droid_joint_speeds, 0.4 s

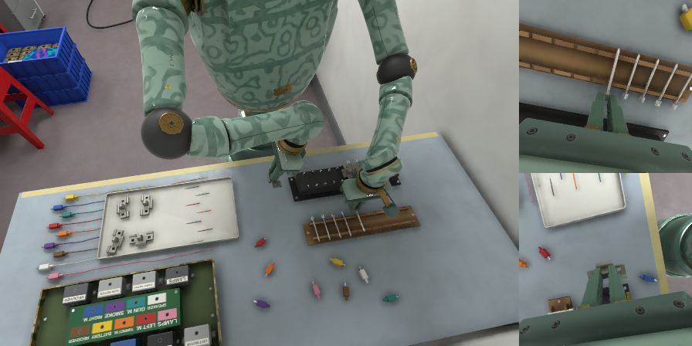R joints 76 23 -104 110 -147 113 -20, 335 -120 103, -6 -28 -96, -96 27 -2, 11. L joints 51 8 -61 67 76 -107 -113, 495 57 40, 1 0 -100, -27 -96 0, 8. Torso joints 383. Base. Camera 699 -335 769, -48 23 -84, 43 90 0

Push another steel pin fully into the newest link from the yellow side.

[0.00, -0.32, 0.04, -0.32, 0.07, 0.02, -0.02, 1.00, 0.03, 0.45, 0.16, 0.38, 0.31, -0.25, -0.03, 1.00, 0.000, 0.000, 0.000, 0.000]
